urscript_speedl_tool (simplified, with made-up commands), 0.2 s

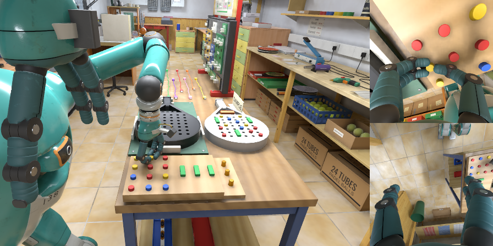R -123 136 221, 0 100 0, 4 0 100, 126, tips 0 -75 146, 12 74 147, -12 74 147. L -90 432 605, 0 100 1, -42 0 -91, 6, tips 0 12 128, 12 -10 130, -12 -11 131. Base. Camera 445, 2 44 90, 100 -4 0

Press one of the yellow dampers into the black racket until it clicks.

right: speedl(in_tool([0.000, 0.000, 0.000, 0.00, 0.00, 0.00]), a=5)
right: rq_move(0)
right: set_thumb([0.000, 0.000, 0.000])
right: set_index([0.000, 0.000, 0.000])
right: set_middle([0.000, 0.000, 0.000])
left: speedl(in_tool([0.000, 0.000, 0.000, 0.00, 0.00, 0.00]), a=5)
left: rq_move(255)
left: set_thumb([0.000, 0.000, 0.000])
left: set_index([0.000, 0.000, 0.000])
left: set_middle([0.000, 0.005, -0.002])
set_base([0.000, 0.000, 0.00])
